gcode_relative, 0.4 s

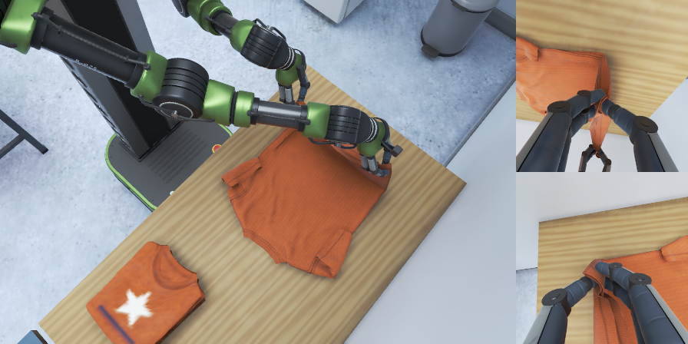R 738 210 128, 53 0 -85, -5 -100 -3, 0, tips 0 -7 145, 12 0 146, -12 3 146. L 459 212 129, 42 -9 -90, 2 100 -9, 0, tips 0 3 145, 12 -5 147, -12 -8 148. Base. Camera 750 -280 1102, -23 26 -94, 74 67 1

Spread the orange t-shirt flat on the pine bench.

T1 G91 G1 X0.4 Y0.4 Z-30.9
T2 G91 G1 X-0.1 Y0.0 Z-30.3
